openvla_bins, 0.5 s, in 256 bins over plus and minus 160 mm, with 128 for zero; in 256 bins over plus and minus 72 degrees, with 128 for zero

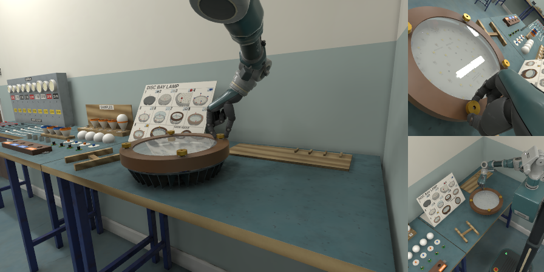R 51 -6 728, 6 98 20, -97 0 25, 7, tips 12 32 123, 16 64 125, 7 45 63, -10 43 56, -22 42 51. Base. Camera 249, -5 -98 -21

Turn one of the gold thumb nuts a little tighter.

128 127 128 129 133 129 0 117 101 144 123 151 140 128 128 128 128 128 128 128 128 128 128 128 128
